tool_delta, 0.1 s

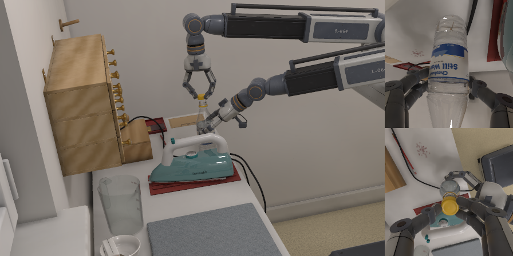R -41 627 1745, 0 100 -1, 99 0 -12, 21, tips 0 -20 145, 12 20 146, -12 18 146. L -38 754 1745, -77 60 24, -30 0 -95, 55, tips 0 36 145, 12 -37 146, -12 -34 147. Camera 867, -4 39 92, 99 11 0

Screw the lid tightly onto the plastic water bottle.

R501501504500500500485t500526487i500477490m500480492 L500500500500500500485t500469491i500526494m500525493
